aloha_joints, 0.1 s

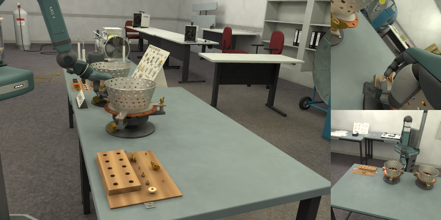R joints -51 27 138 -39 -7, 356 377 97, 24 17 -96, 53 80 27, 7, tips 17 31 107, 18 60 109, 6 44 64. Torso joints 640. Base. Camera 1071 -599 459, -40 86 -32, 90 44 5
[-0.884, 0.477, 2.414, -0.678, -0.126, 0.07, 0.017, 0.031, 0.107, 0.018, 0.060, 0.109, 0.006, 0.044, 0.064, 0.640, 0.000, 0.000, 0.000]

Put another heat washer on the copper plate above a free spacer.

[-0.884, 0.476, 2.417, -0.678, -0.125, 0.05, 0.018, 0.031, 0.107, 0.018, 0.058, 0.108, 0.006, 0.044, 0.064, 0.640, 0.000, 0.000, 0.000]
